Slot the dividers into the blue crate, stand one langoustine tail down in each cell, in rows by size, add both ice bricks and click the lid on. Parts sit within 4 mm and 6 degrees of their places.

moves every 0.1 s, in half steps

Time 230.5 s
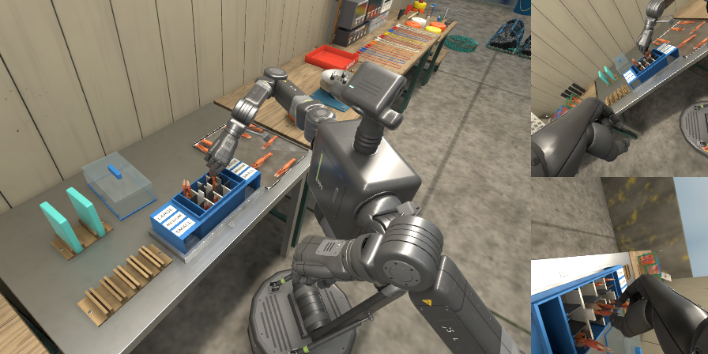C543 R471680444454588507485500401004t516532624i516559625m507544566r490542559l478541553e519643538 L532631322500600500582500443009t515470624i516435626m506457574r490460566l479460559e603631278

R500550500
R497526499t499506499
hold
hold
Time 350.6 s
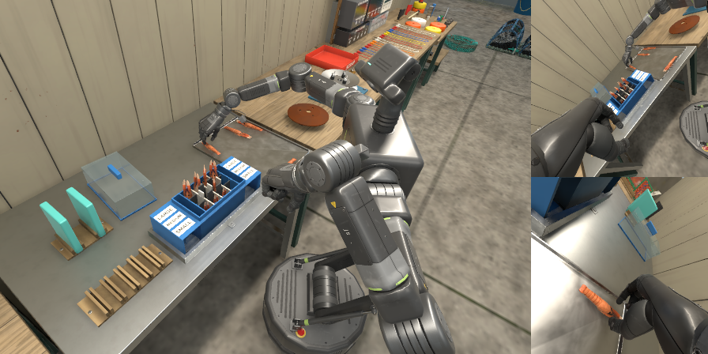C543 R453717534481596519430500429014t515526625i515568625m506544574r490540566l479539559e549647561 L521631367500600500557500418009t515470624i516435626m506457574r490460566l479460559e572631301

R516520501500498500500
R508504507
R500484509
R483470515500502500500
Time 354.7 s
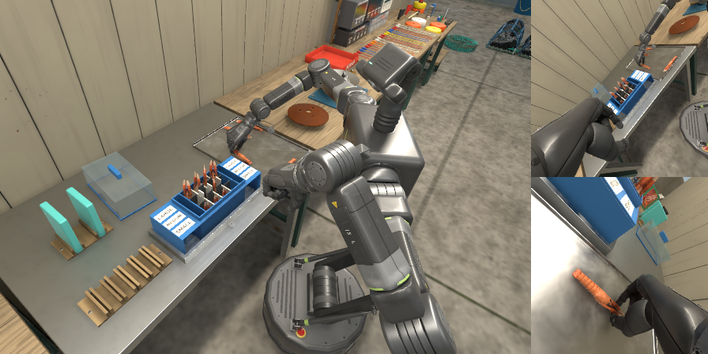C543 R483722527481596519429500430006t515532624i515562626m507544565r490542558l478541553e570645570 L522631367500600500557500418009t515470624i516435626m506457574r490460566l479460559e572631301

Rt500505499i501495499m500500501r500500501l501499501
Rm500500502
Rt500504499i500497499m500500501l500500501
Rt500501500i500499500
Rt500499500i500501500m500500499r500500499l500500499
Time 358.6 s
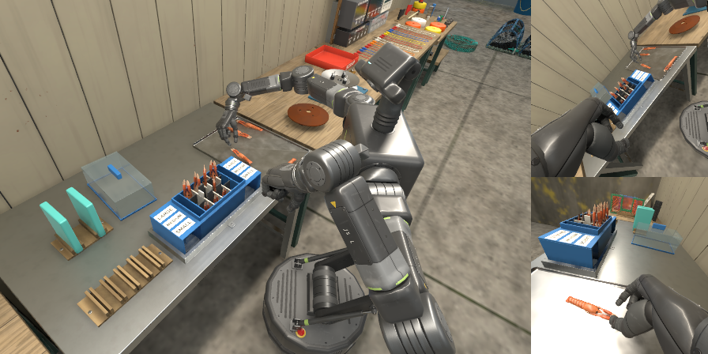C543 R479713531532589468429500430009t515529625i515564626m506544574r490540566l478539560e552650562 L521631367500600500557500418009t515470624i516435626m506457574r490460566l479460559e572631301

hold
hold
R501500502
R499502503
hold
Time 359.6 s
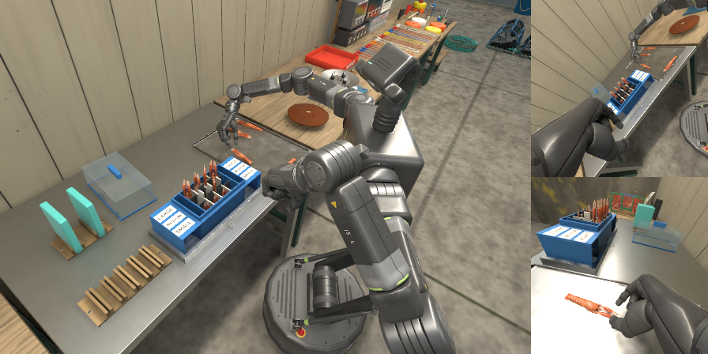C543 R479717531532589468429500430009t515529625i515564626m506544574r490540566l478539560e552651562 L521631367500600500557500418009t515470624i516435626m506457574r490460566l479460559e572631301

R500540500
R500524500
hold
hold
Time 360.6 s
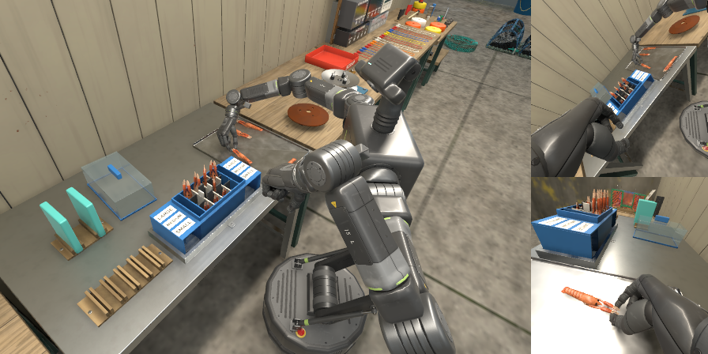C543 R479722531532589468429500430004t516533625i516560626m506544574r490540566l478539560e550654561 L521631367500600500557500418009t515470624i516435626m506457574r490460566l479460559e572631301

Rt500506498i501494498r500500499l501500499
Rt500507497i501493497m500500497r500500497l501500497
R501494497504500503500t500509497i501492497
R504484495509500509500i501493498m500500497r500500497
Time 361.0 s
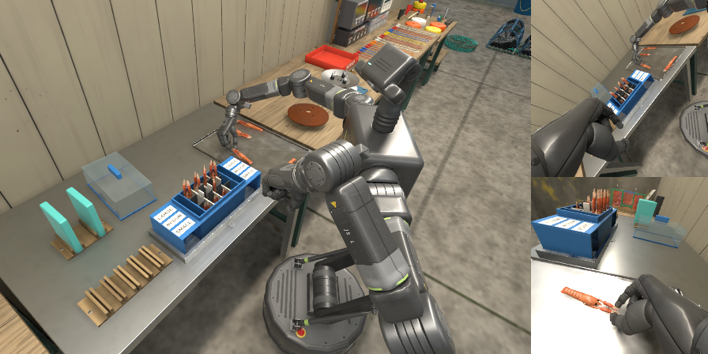C543 R479722531532590469429500430002t516534625i516558626m506544572r490540564l479539557e551653561 L521631367500600500557500418009t515470624i516435626m506457574r490460566l479460559e572631301

R509470491517500516500t500508499m500500497r500501497l500501498
R512460489523500524500m500500497
R515452486528500528500
R515452486528500528500
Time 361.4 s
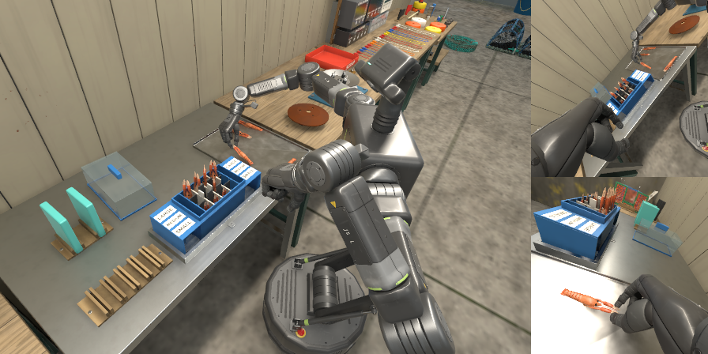C543 R481716530518597483429501430002t515534625i516559626m506544569r490541561l479540555e560647567 L521631367500600500557500418009t515470624i516435626m506457574r490460566l479460559e572631301

R514454484528500528500
R512456485528500528500e545466518
R512458485528500528500
R513462486528500528500
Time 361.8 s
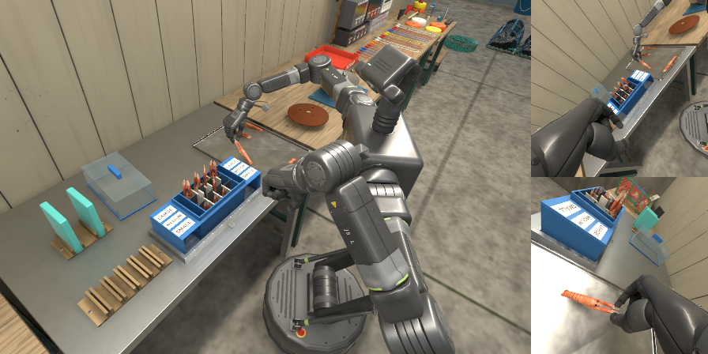C543 R483707527497600503429500430002t515534625i516559626m506544568r490541561l479540555e570640570 L521631367500600500557500418009t515470624i516435626m506457574r490460566l479460559e572631301

R513464486528498528500
R513468486530498527500
R512468487530500527500
R511470490530500527500
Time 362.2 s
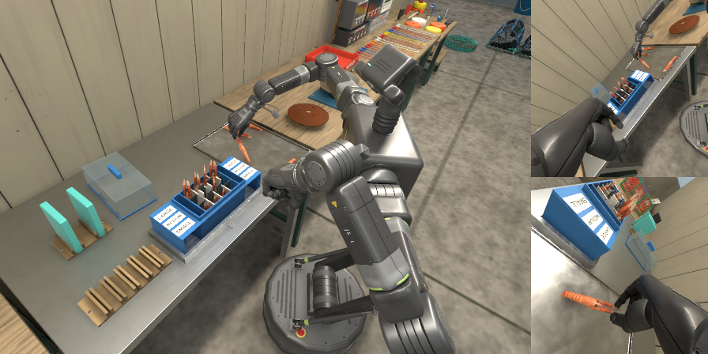C543 R485700525478595523429500430002t515534625i516559626m506544568r490541561l479540555e576639572 L521631367500600500557500418009t515470624i516435626m506457574r490460566l479460559e572631301

R509468491528500528500
R508468489531500529500
R510466488531500529500
R510462488530500527500
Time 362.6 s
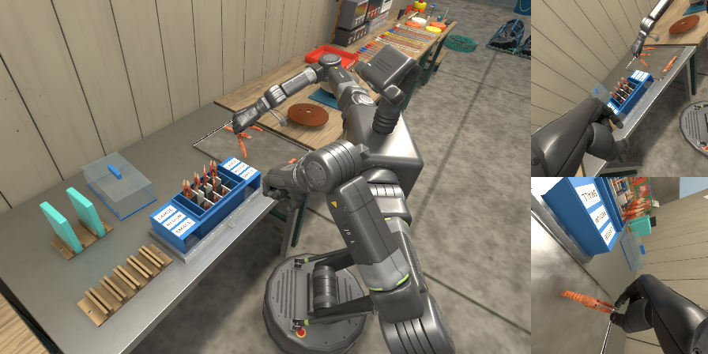C543 R487693523459581542429500430002t515534625i516559626m506544568r490541561l479540555e579639573 L521631367500600500557500418009t515470624i516435626m506457574r490460566l479460559e572631301

R509446491527498527500
R507422492523496524500
R499408480518494518500
R485408463510490511500e471470492
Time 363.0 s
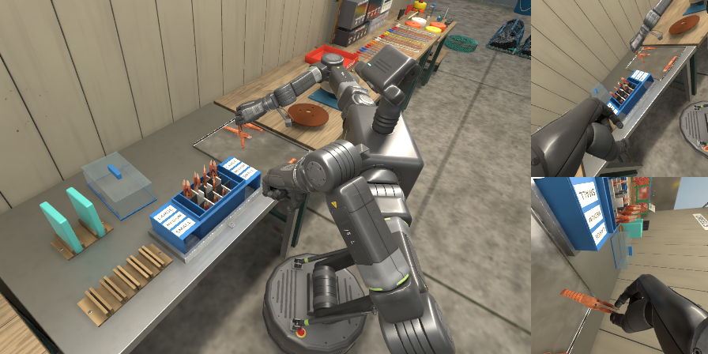C543 R488678521446566552431500428002t515534625i516559626m506544568r490541561l479540555e580638573 L522631367500600500557500418009t515470624i516435626m506457574r490460566l479460559e572631301

R471426439505486506500e442460483
R457450416505484506500e414460472
R452474401505484506500e400462463
R449478396505482506500t502508497
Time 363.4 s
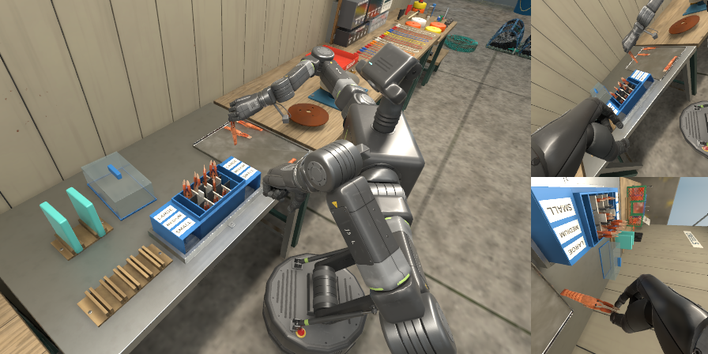C543 R480667505438561549439500421002t515534625i516559626m506544568r490541561l479540555e565630568 L521631367500600500557500418009t515470624i516435626m506457574r490460566l479460559e572631301

R454478396505484506500
R459476393504482507500
R479478392505482509500
R505476394505484509500e432474442
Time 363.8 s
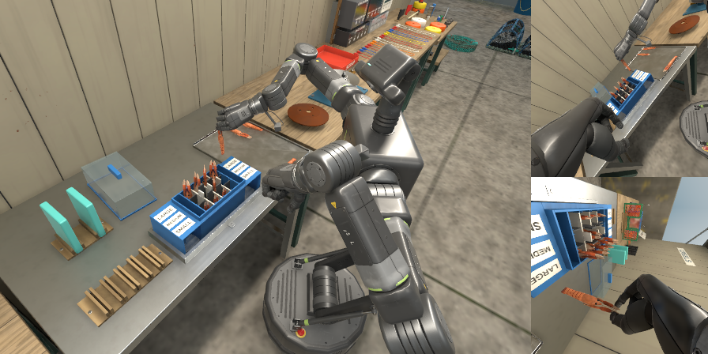C543 R472662483429556543448501414002t516535625i516559626m506544568r490541561l479540555e546625556 L521631367500600500557500418009t515470624i516435626m506457574r490460566l479460559e572631301

R529476393505484509500e440468441
R541476396503482510500e448470437
R548478399502484508500
R547476402502486508500
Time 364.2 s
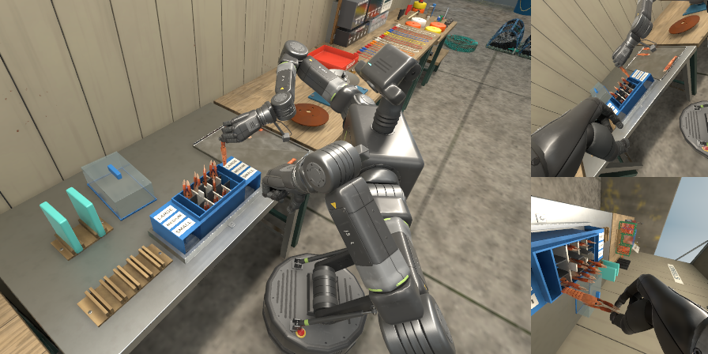C543 R479657461422550536458500409002t516535625i516559626m506544568r490541561l479540555e534619543 L521631367500600500557500418009t515470624i516435626m506457574r490460566l479460559e572631301

R543478413504488507500
R533484432503492505500t500507498
R520490460
R508494485
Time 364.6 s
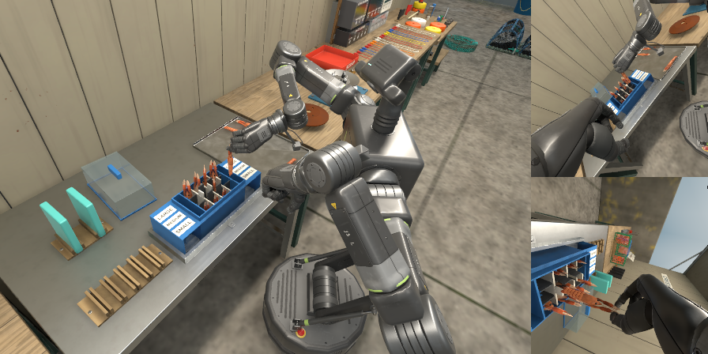C543 R485654446418547532464500407002t516535625i516559626m506544568r490541561l479540555e527615530 L521631367500600500557500418009t515470624i516435626m506457574r490460566l479460559e572631301

hold
hold
hold
hold
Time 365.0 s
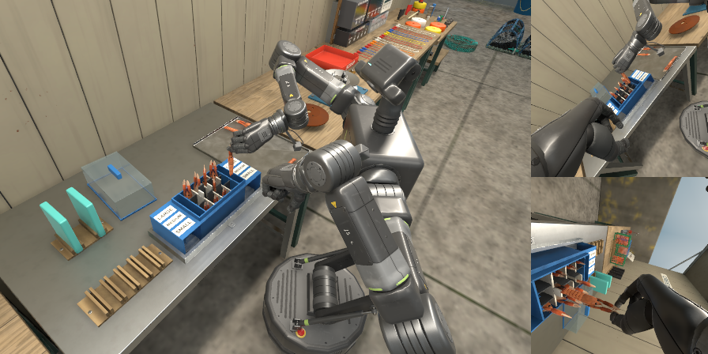C543 R486654446418547532464500407002t516535625i516559626m506544568r490541561l479540555e527615530 L521631367500600500557500418009t515470624i516435626m506457574r490460566l479460559e572630301

hold
R501524502499500503500e493510495
R502552504498500505500
R502578504
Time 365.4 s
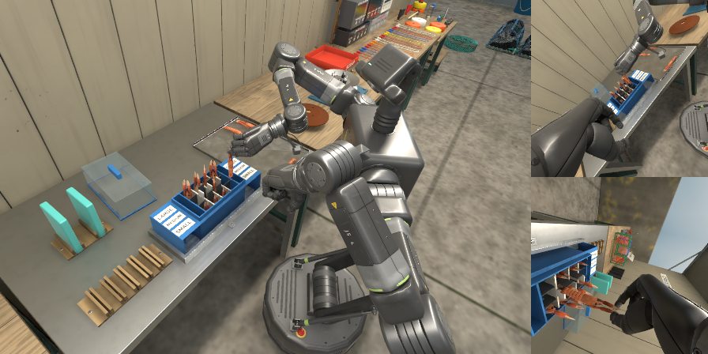C543 R486658446417546532464499407002t516535625i516559626m506544568r490541561l479540555e525618529 L521631367500600500557500418009t515470624i516435626m506457574r490460566l479460559e572630301

R501586502
R499592503e478560484
R499592503e483556484
R501590502
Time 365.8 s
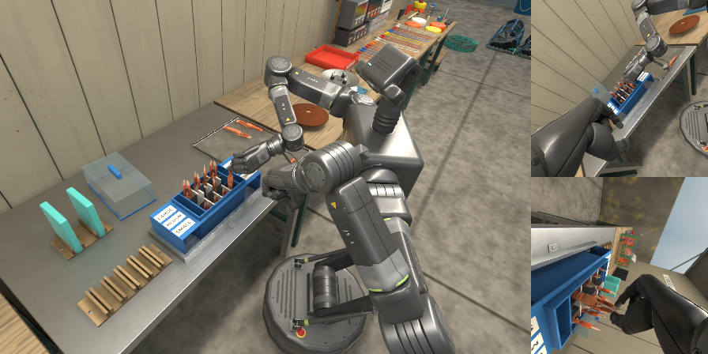C543 R485677446417545532463499407002t516535625i516559626m506544568r490541561l479540555e521630527 L521631367500600500557500418009t515470624i516435626m506457574r490460566l479460559e572630301

R503586501
R501572502
R499552503
R499526503
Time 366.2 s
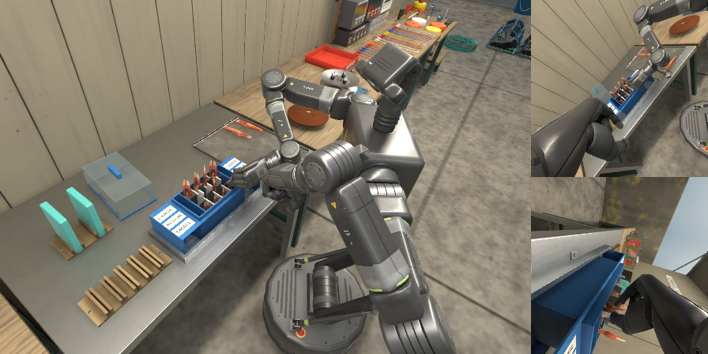C543 R485692446417545532464499407002t516535625i516559626m506544568r490541561l479540555e519641525 L521631367500600500557500418009t515470624i516435626m506457574r490460566l479460559e572630301

R501510502
hold
R501498502
hold
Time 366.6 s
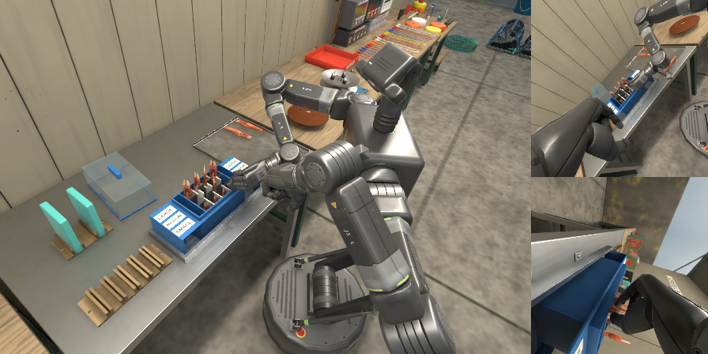C543 R486693446417545532464499407002t516535625i516559626m506544568r490541561l479540555e519642525 L521631367500600500557500418009t515470624i516435626m506457574r490460566l479460559e572630301

hold
hold
R499496503
hold
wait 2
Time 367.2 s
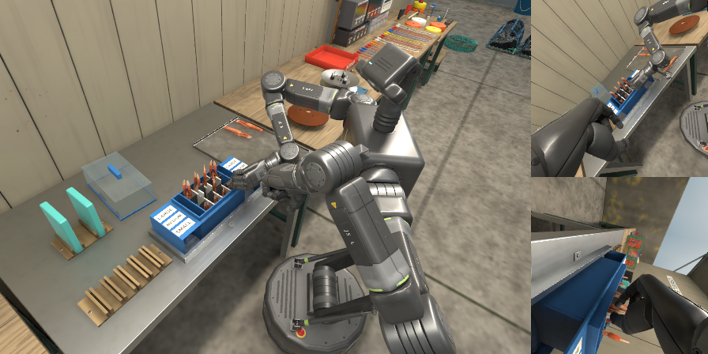C543 R485693446417545532464499407002t516535625i516559626m506544568r490541561l479540555e519642526 L521631367500600500557500418009t515470624i516435626m506457574r490460566l479460559e572630301

R501502502
R504504503
R504506503499500498500
R501504502
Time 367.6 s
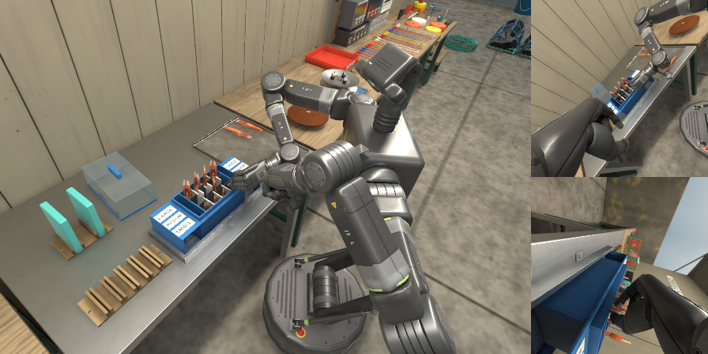C543 R486694446417546532464499407002t516535625i516559626m506544568r490541561l479540555e519643526 L521631367500600500557500418009t515470624i516435626m506457574r490460566l479460559e572630301

hold
R501500502
hold
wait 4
Re497494495
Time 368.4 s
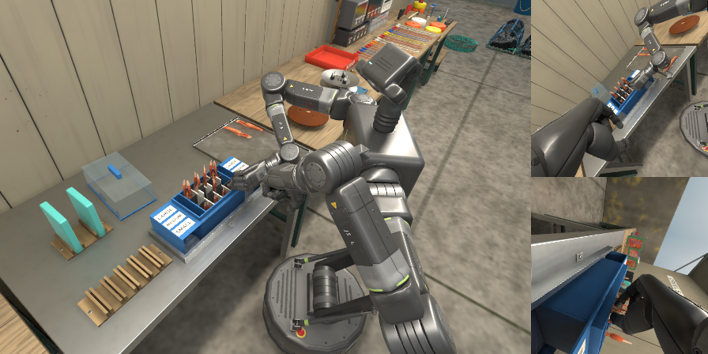C543 R486694446417546532464499407002t515535625i516559626m506544568r490541561l479540555e519643526 L521631367500600500557500418009t515470624i516435626m506457574r490460566l479460559e572630301

R499502503
hold
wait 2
Rt500498500i500499500l501500500
Rt501498500i500499500
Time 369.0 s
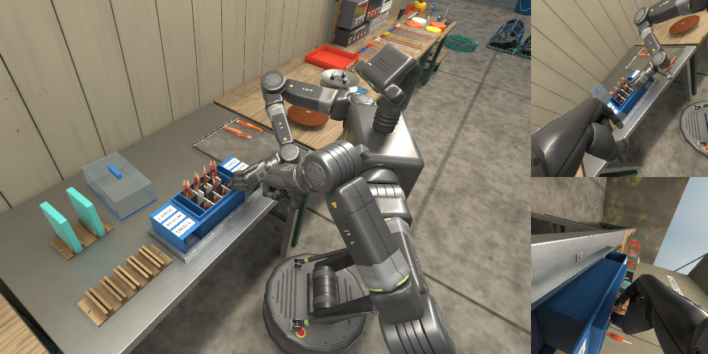C543 R486694446417546532464499407002t515534625i516559626m506544568r490541561l479540555e519642525 L521631367500600500557500418009t515470624i516435626m506457574r490460566l479460559e572630301

Ri500499500
Rt502499500
Rt502499500
hold
R501498502t501499499
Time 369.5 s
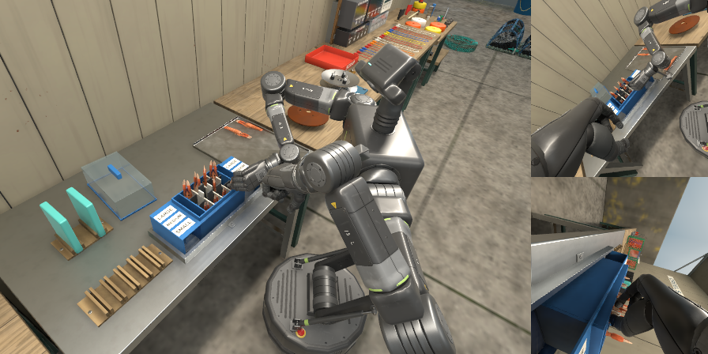C543 R486694446417546532464499407005t516531625i516559626m506544568r490541561l479540555e519642525 L521631367500600500557500418009t515470624i516435626m506457574r490460566l479460559e572630301

Rt501497500
hold
Rt501494501
hold
Rt501494501
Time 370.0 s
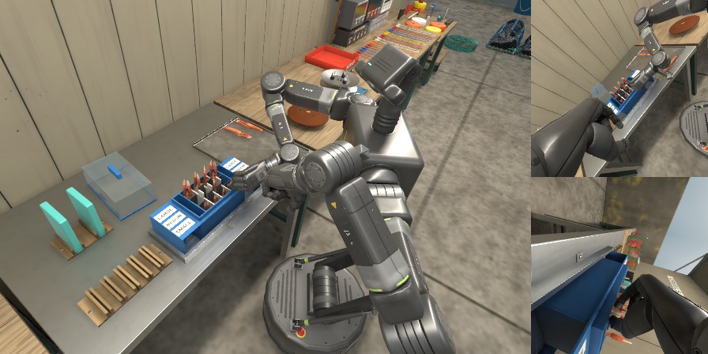C543 R486694446417546532464499407008t516528625i516558626m506544568r490541561l479540555e519642525 L521631367500600500557500418009t515470624i516435626m506457574r490460566l479460559e572630301

Rt501494501
Rt501495500
R498500501t502496500
Rt501497500
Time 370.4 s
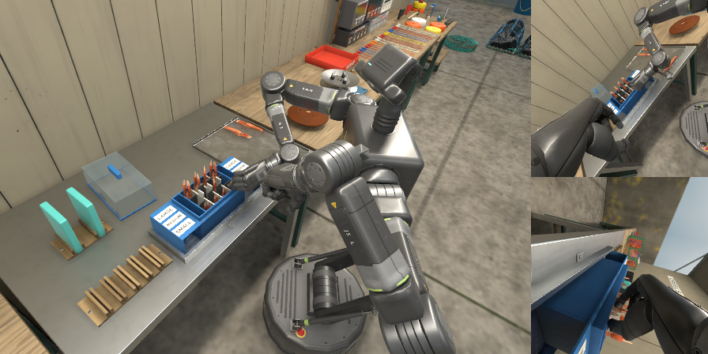C543 R486694446417546532464499407013t515523625i516558626m506544568r490541561l479540555e519642525 L521631367500600500557500418009t515470624i516435626m506457574r490460566l479460559e572630301

R499500498
R499498498t501499500
R499498498t502501500
R499498498t502503499
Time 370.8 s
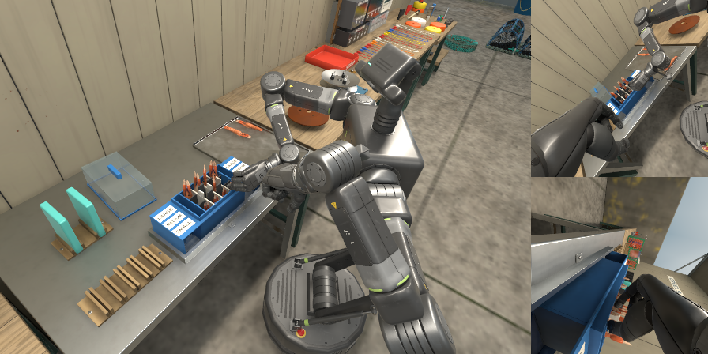C543 R486694445417546532464499407015t516521625i516558626m506544568r490541561l479540555e519642524 L521631367500600500557500418009t515470624i516435626m506457574r490460566l479460559e572630301

R498500496t502506499
Rt502507499
R499498498t502507499
R502486499
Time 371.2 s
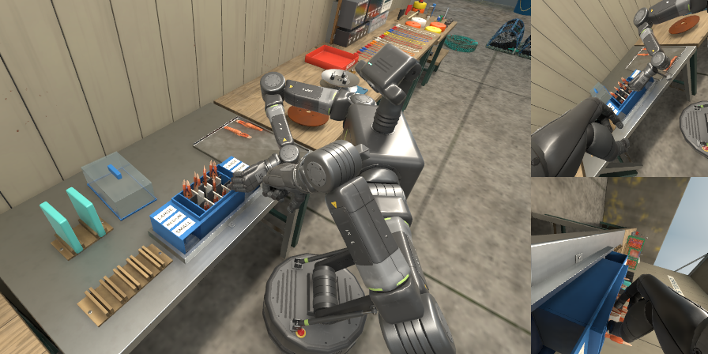C543 R485694445417546532463499407016t515520625i516558626m506544568r490541561l479540555e519643524 L521631367500600500557500418009t515470624i516435626m506457574r490460566l479460559e572631301

R505466497498498496500
R511452499495500487500
R519450502492500475500t500501500
R523452502488500468500e515448526
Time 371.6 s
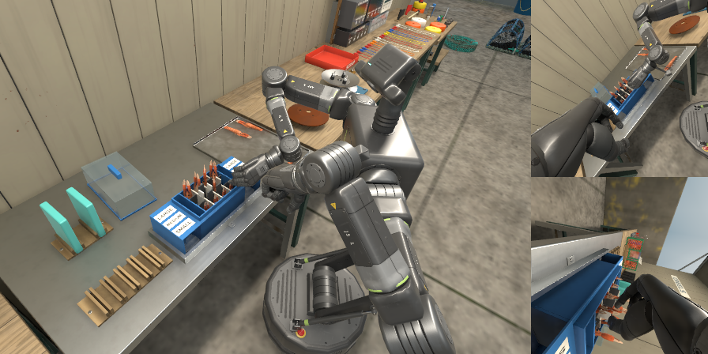C543 R488687444422554530464500407009t517527624i516558626m506544568r490541561l479540555e520637526 L521631367500600500557500418009t515470624i516435626m506457574r490460566l479460559e572631301

R525454501486500464500
R521460498488500468500
R519466497492500475500
R513476500495500485500
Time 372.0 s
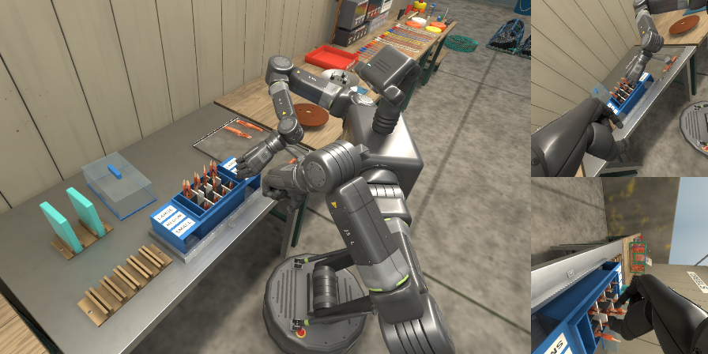C543 R493679443435572525464500407009t517527624i516558626m506544568r490541561l479540555e523628531 L521631367500600500557500418009t515470624i516435626m506457574r490460566l479460559e572631301

hold
R501496502499500498500
hold
hold
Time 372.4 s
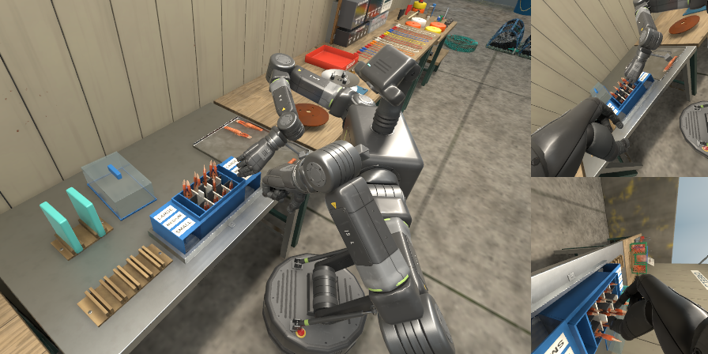C543 R494678443438574525464500407009t517527624i516558626m506544568r490541561l479540555e524627531 L521631367500600500557500418009t515470624i516435626m506457574r490460566l479460559e572631301

R479486499498502496500t498504500i499504499m500500503r500500502l500500502
R455476496496504493500
R425478493493510486500
R404490488491514478500m500500502r500500502l500500502e488498477
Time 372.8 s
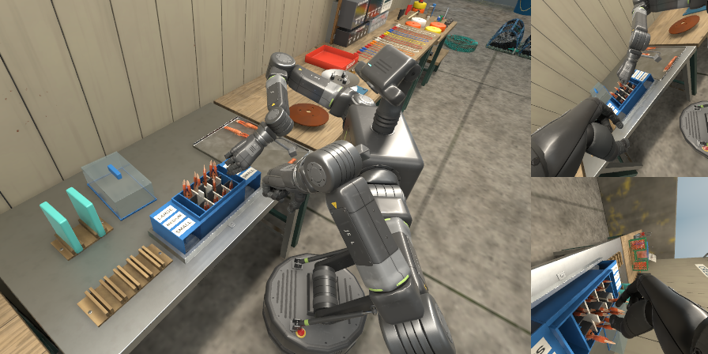C543 R483675442444579525459500409007t515531624i515562625m507544571r490541563l479540557e524626531 L521631367500600500557500418009t515470624i516435626m506457574r490460566l479460559e572631301

R390496487486516473500m500500502r500500502e485500470
R383496486485516474500m500500502r500500502
R385500489485516474500m500500502r500500502l500499501
R386498488485516474500
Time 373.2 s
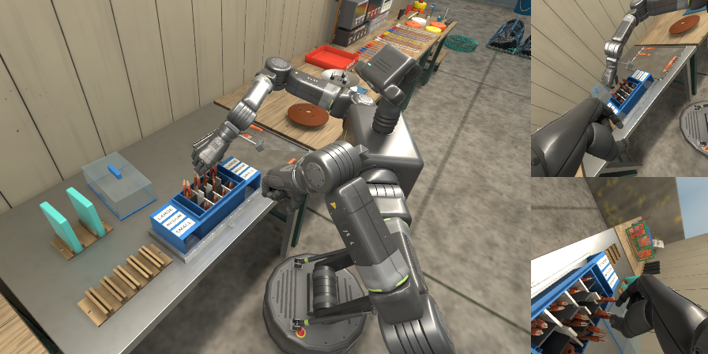C543 R460675438464591522449501414007t515531624i515562625m507544574r490541566l479540559e520627523 L521631367500600500557500418009t515470624i516435626m506457574r490460566l479460559e572631301

R388500487483516475500
R395506488485516479500
R422516493488512486500
R453524495495506494500
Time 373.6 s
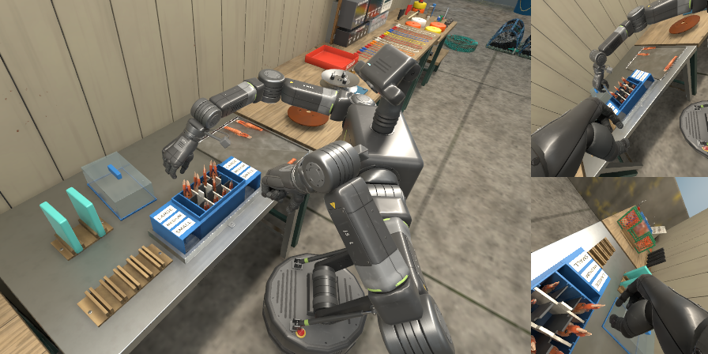C543 R442678436479596516441501419007t515531624i515562625m507544574r490541566l478539559e515633510 L521631367500600500557500418009t515470624i516435626m506457574r490460566l479460559e572630301

R479518499497502499500
R495506503
R502498504e499496498
Re503490501
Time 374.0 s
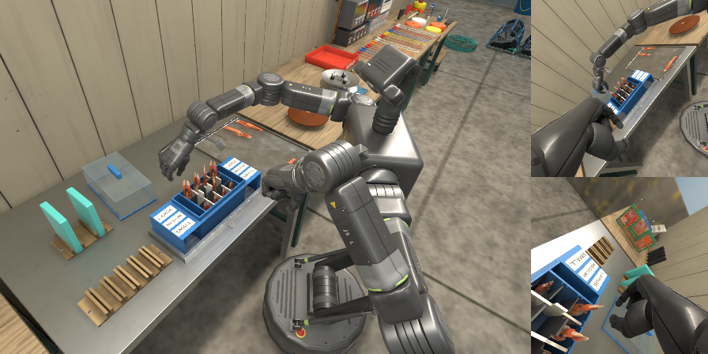C543 R440679435479597515441500419007t515531624i515562625m507544574r490541566l478539559e514635508 L521631367500600500557500418009t515470624i516435626m506457574r490460566l479460559e572630301

hold
hold
hold
hold
hold
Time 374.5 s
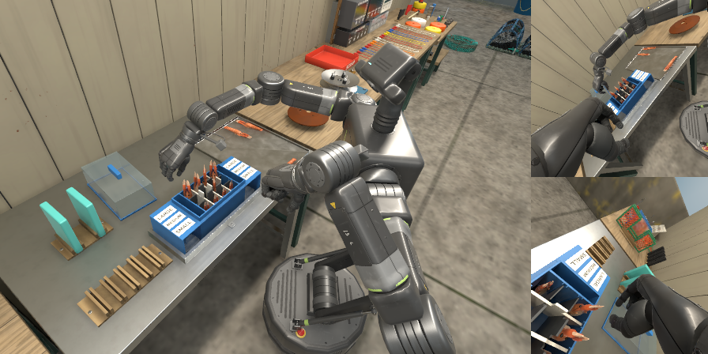C543 R440679435479597515441500419007t515531624i515562625m507544574r490541566l478539559e514634508 L521631367500600500557500418009t515470624i516435626m506457574r490460566l479460559e572630301

R503494501
hold
hold
hold
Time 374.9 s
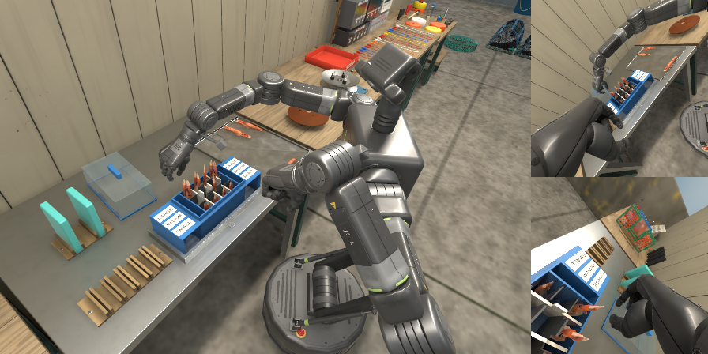C543 R440679435479597515441500419007t515531624i515562625m507544574r490541566l478539559e514634508 L521631367500600500557500418009t515470624i516435626m506457574r490460566l479460559e572630301

R502474504499498498500t500497500i500503500
R505448504499496498500
R513422512495488496500
R526420520494478492500
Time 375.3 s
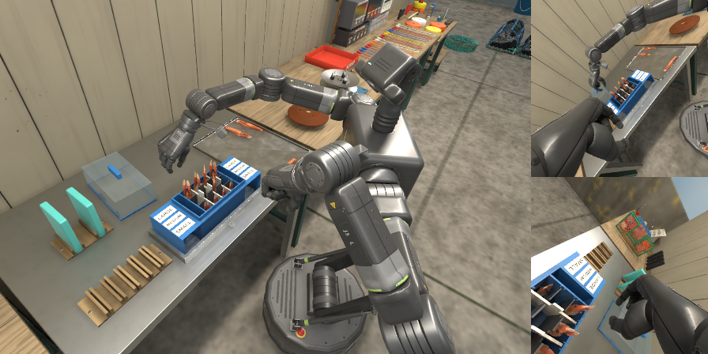C543 R442668436480597512446500416011t515528624i515565625m507544574r490541566l478539559e515631508 L521631367500600500557500418009t515470624i516435626m506457574r490460566l479460559e572630301

R546452537494470488500
R567498551493466486500
R576528558493464486500
R576534558495464485500e523536571
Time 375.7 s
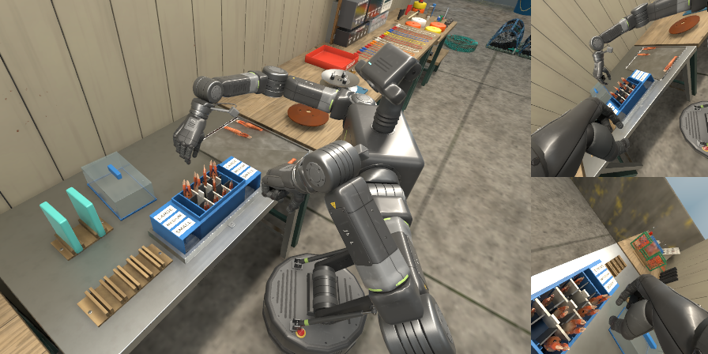C543 R455668446487599504467500406011t515528624i515565625m507544574r490541566l478539559e518634521 L521631367500600500557500418009t515470624i516435626m506457574r490460566l479460559e572630301

R576534556495464482500e525532562
R576534553497464481500
R576534553497464481500
R576536553498464483500
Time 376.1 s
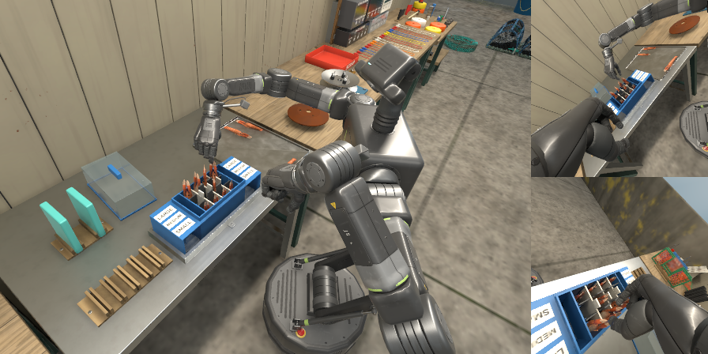C543 R470675456498600500492500400011t515528624i515565625m507544574r490541566l478539559e523641533 L521631367500600500557500418009t515470624i516435626m506457574r490460566l479460559e572631301

R577536555500464482500
R577536555502464481500
R576536553502464481500e523524531
R576536553502464481500e525520532
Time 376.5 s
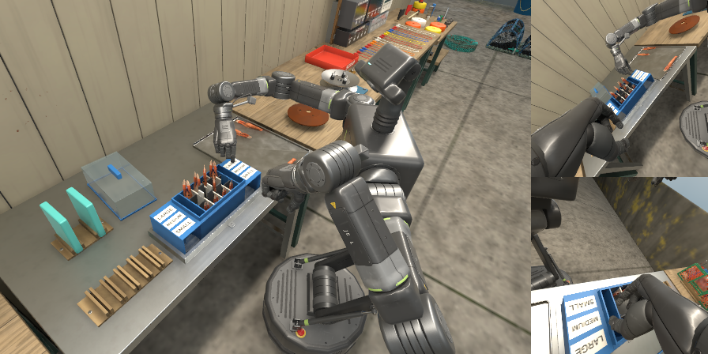C543 R486682467509600501517500401011t515528624i515565625m507544574r490541566l478539559e528647540 L521631367500600500557500418009t515470624i516435626m506457574r490460566l479460559e572631301

R576536553504464482500e523516528
R577536555506464481500
R578536552507464483500
R578536552507464483500
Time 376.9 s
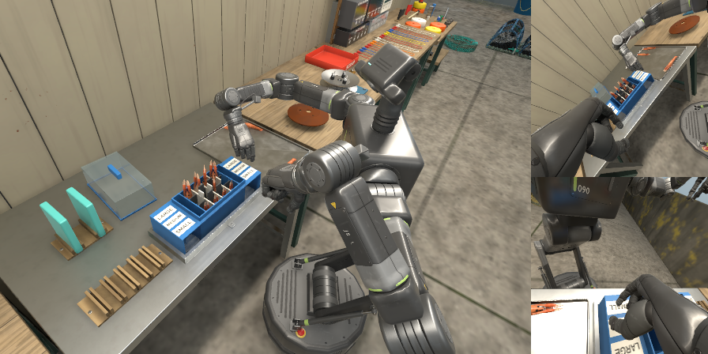C543 R502689477519598509541500409011t515528624i515565625m507544574r490541566l478539559e533650546 L521631367500600500557500418009t515470624i516435626m506457574r490460566l479460559e572631301

R576536551508464485500
R576536551510464484500
R576536549511464486500e521510519
R577536550511464486500e521508519
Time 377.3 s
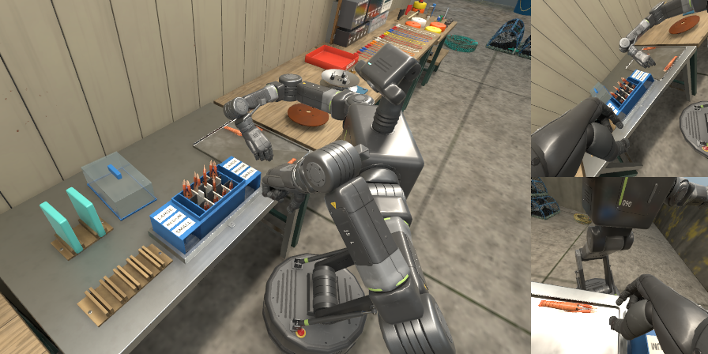C543 R518696488525594521563500422011t515528624i515565625m507544574r490541566l478539559e538654550 L521631367500600500557500418009t515470624i516435626m506457574r490460566l479460559e572631301

R576534549512464487500
R577536550512466487500
R577540550511470490500
R572546549510476493500
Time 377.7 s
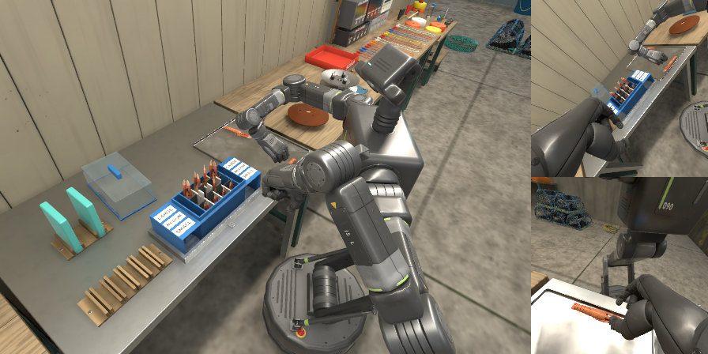C543 R533704498526590534579500438011t515528624i515565625m507544574r490541566l478539559e543656555 L521631367500600500557500418009t515470624i516435626m506457574r490460566l479460559e572631301

R553548534506484495500
R530544519503492496500
R510528506
hold
